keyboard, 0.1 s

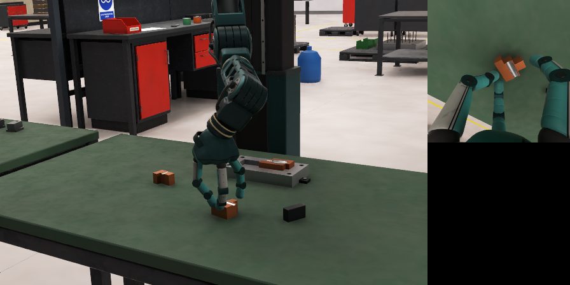R -9 457 1194, 0 100 0, 97 0 -25, 44, tips 0 -8 152, 60 34 153, -12 7 152. Base. Camera 497, -1 26 96, 100 4 0

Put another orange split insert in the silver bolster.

> f3 x1
